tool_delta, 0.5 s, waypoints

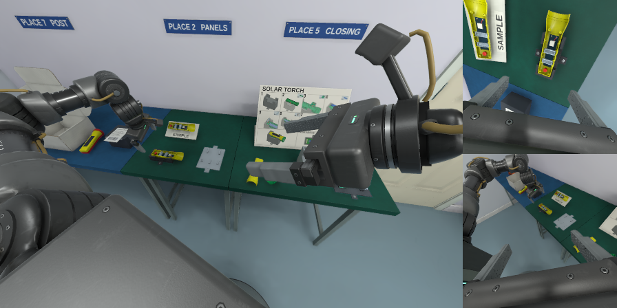R 72 176 193, -63 57 53, 62 -4 78, 110. L -377 475 568, -12 93 35, -20 32 -93, 110. Camera 1424, 0 71 70, 100 0 0

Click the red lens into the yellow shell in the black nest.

done
